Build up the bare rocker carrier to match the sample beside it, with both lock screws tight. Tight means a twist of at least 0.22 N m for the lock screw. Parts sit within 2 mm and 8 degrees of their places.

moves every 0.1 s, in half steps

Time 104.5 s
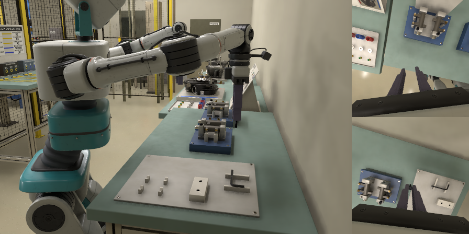C516 R548568493500600499493500400012e502512432 L505563631500600500516500401034e436524642

R458486611502488501500
R460490612502488501500
R459494613500488500500
R459498613500488500500
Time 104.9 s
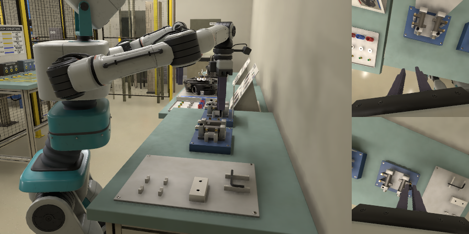C516 R539566518500600499502499400012e503509450 L505563631500600500516500401034e436524642

R459502613503488499500
R459510609503488499500
R464518594503490499500
R472526577500492500500
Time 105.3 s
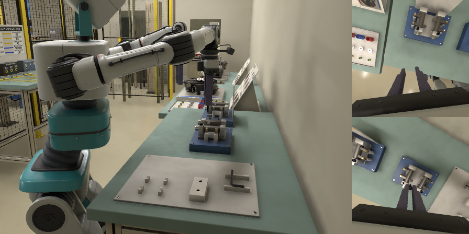C516 R530569540500600500510500401012e501510470 L505563631500600500516500401034e436524642

R483528549
R491528527501498498500
R497518510503498499500
hold
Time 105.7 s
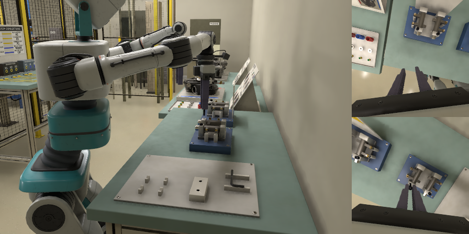C516 R528573545500600500512500401012e500513476 L505563631500600500516500401034e436524642

hold
hold
hold
R501504498
R501508498501500503500
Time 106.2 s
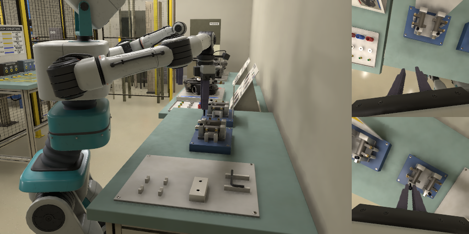C516 R528574545500600500513500401012e500513476 L505563631500600500516500401034e436524642

R500510500
R502510501
R500510500
R500512500
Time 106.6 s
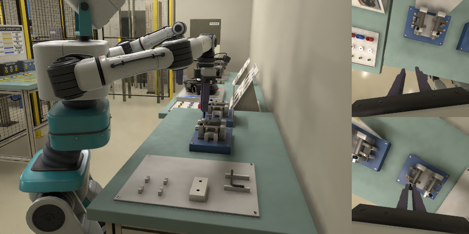C516 R528576545499600501513501401012e500514476 L505563631500600500516500401034e436524642

R500512500
R500510500
R500510500
R500510500
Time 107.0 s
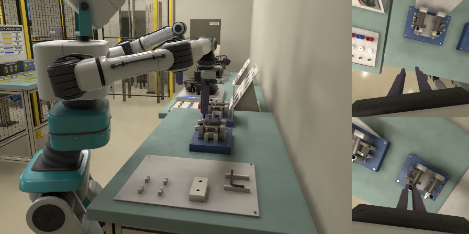C516 R528579545499600501513501401012e500515476 L505563631500600500516500401034e436524642

R500510500
R500510500
R500510500
R500510500
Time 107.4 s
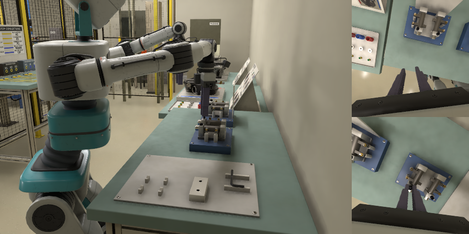C516 R528581545499600501513501401012e501517475 L505563631500600500516500401034e436524642

R500510500
R500510500
hold
hold
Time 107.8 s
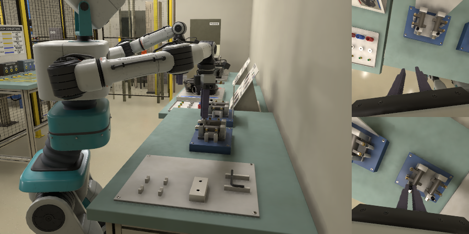C516 R528582545499600501513501401012e501517475 L505563631500600500516500401034e436524642

R500502500500548500500
R500502500500598500500
R500502500500614500500
R500502500500614500500
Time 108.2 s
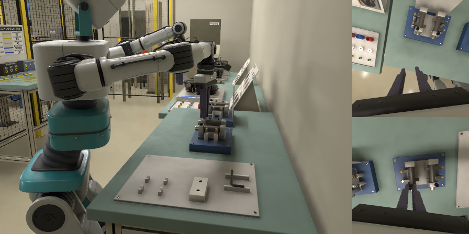C516 R528582545499600501456500410012e501517475 L505563631500600500516500401034e436524642

R500502500501614498500
R500502500501614498500e498482499
R500502500500614500500
R500502500500614500500
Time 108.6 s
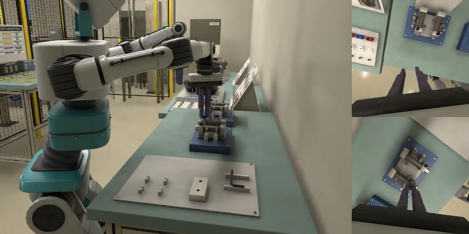C516 R528582545501600501401501487012e500514475 L505563631500600500516500401034e436524642

R500502500501616498500
R500502500501616498500
R500502500501614498500
R500502500500614500500
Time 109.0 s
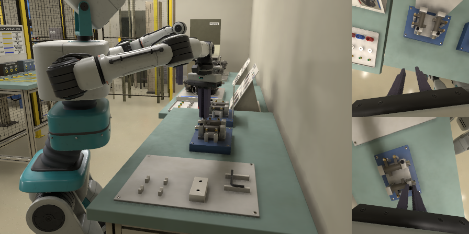C516 R528583545502600500427501568012e500512475 L505563631500600500516500401034e436524642

R500502500500614500500
R500502500501614498500
R500502500501614498500
R500502500500614500500
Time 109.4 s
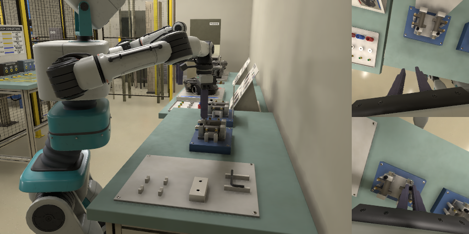C516 R528583545502600499505501600012e499510476 L505563631500600500516500401034e436524642

R500502500500616500500
R500502500500616500500
R500502500501614498500
R500502500501614498500
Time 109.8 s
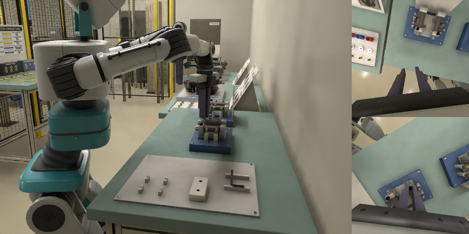C516 R528583545501600498574501568012e498508478 L505563631500600500516500401034e436524642

R500502500500614500500
R500502500500606500510
R500502500500566500506
R500502500500524500500
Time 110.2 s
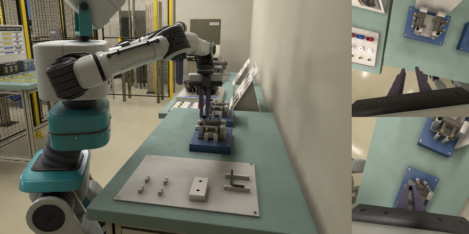C516 R528583545500600498600500501012e497507478 L505563631500600500516500401034e436524642

hold
hold
R500500500
R500498500500490500500
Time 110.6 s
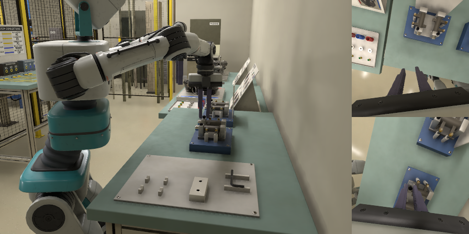C516 R528583545500600498600500501018e497507479 L505563631500600500516500401034e436524642

R500498500500452500500
R500500500500410500500e503502499
R500500500499392502500
R502498501500388500500
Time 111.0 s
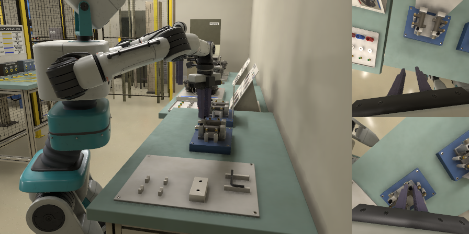C516 R528583545500600498584501555018e498508478 L505563631500600500516500401034e436524642

R502500501500388500500
R501500498500388500500
R500500500499388502500
R500500500499388502500
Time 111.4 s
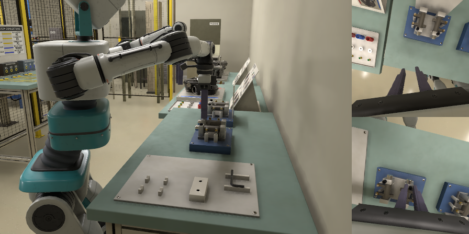C516 R528583545501600499502501600018e499510477 L505563631500600500516500401034e436524642

R499500502500388500500
R500500500500388500500
R500500500499388502500
R500500500499388502500
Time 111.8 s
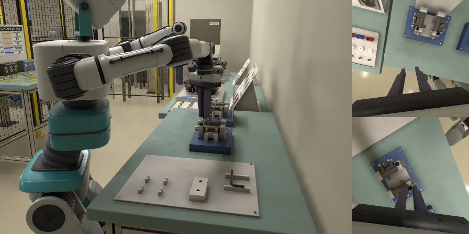C516 R528583545501600500426501567018e500512476 L505563631500600500516500401034e436524642

R500500500500388500500
R500500500500388500500
R500500500499390502500
R500500500499390502500
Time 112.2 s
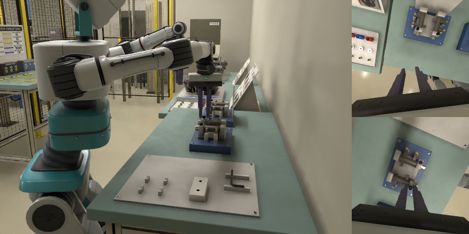C516 R528582545500600500401500488018e500514475 L505563631500600500516500401034e436524642

R500500500500388500500
R500500500500388500500
R500500500498388499500
R500500500498388499500
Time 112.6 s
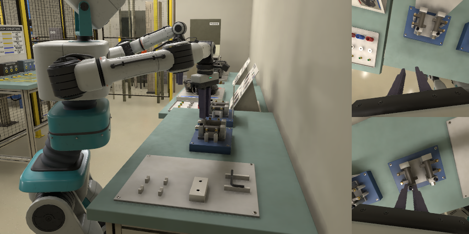C516 R528582545501600500445501417018e501516475 L505563631500600500516500401034e436524642

R499500502497388501500
R500500500497388501500
R500500500500388500500
R500500500500388500500
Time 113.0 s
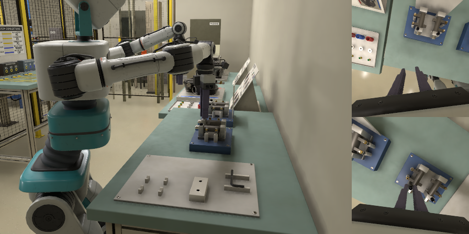C516 R528582545500600500527500404018e501518475 L505563631500600500516500401034e436524642

R500500500500388500500
R500500500498396499482
R500500500498436499500
R499500502499478502500
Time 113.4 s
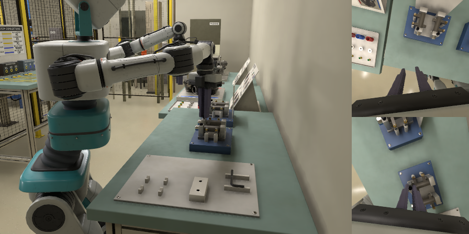C516 R528582545500600500577499436012e501518475 L505563631500600500516500401034e436524642

R500500500
hold
hold
R500500500501548498500
R500500500501596498500
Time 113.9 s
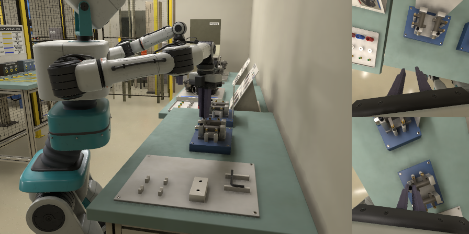C516 R528582545500600500567499426012e501518476 L505563631500600500516500401034e436524642

R500500500502610501500e499490497
R499500502502612501500
R499500502502612501500
R499500502502612501500
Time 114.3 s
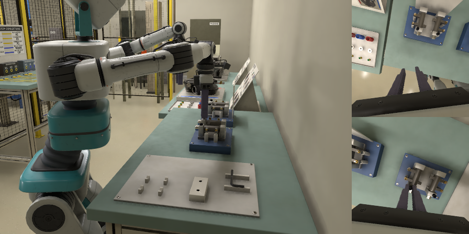C516 R528582545500600500488500401012e501517475 L505563631500600500516500401034e436524642

R499500502502612501500
R499500502500612500500
R499500502500612500500
R499500502503612499500
